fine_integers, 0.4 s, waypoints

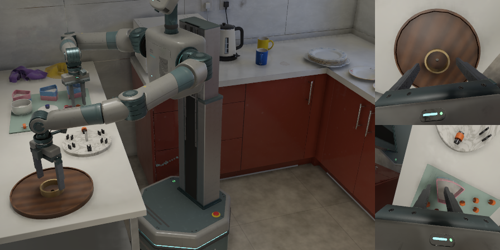R 432 -293 94, 0 0 -100, 100 -7 0, 44. L 797 210 62, 0 0 -100, -26 97 0, 120. Base. Camera 1265 1701 1104, -53 -70 -48, -79 61 0
43214,-29282,9422,22954,21445,59,4381,79739,20978,6191,4083,-31136,6,12000,0,0,0

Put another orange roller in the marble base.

39503,-39335,7893,21131,23282,27,4381,79732,20957,6209,4086,-31141,-5,12000,3,1,-4
